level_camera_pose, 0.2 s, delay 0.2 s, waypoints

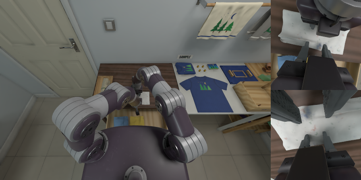R 11 842 489, 0 100 1, -100 0 3, 44. L 2 810 409, 1 88 48, 100 0 -2, 44. Base. Head 0 57. Camera 1636, 0 84 54, 100 0 0
R503711372500600501400500503044 L501703352501588548600500498044 B500500500 E500500

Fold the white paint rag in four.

R503711373 L501703352502588547600500497044 E505500
